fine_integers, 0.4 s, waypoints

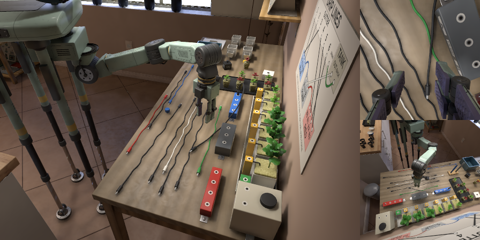R 742 -365 126, 0 0 -100, 68 -73 0, 40. Base. Camera 604 -1130 724, 4 78 -63, 100 -6 -1
74175,-36494,12577,29240,11485,35,3997,0,0,0

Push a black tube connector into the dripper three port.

74176,-36438,12605,29227,11481,26,3997,-570,-2582,0
